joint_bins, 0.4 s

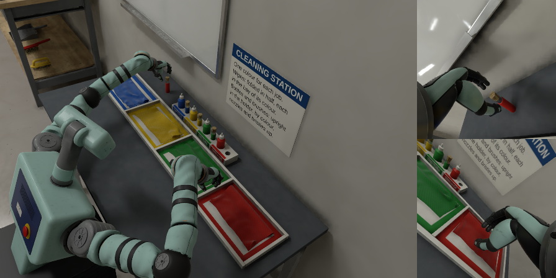R joints 157 95 -105 121 -119 86 -146, 568 -252 158, 7 0 -100, 100 -1 7, 27, tips 13 19 104, 18 59 105, 3 59 105. L joints 104 66 -45 46 75 -70 41, 823 468 121, 27 9 -96, -91 -30 -29, 47, tips 13 -10 104, 18 -69 105, 4 -69 105. Torso joints 42. Base. Camera 82 -805 1066, 47 56 -68, 80 -59 7

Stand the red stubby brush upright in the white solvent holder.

128 128 128 128 128 128 128 85 128 128 128 128 128 128 128 128 128 131 106 130 72 123 164 86 148 128 128 128 128 128 128 128 128 128 128 128 128 128
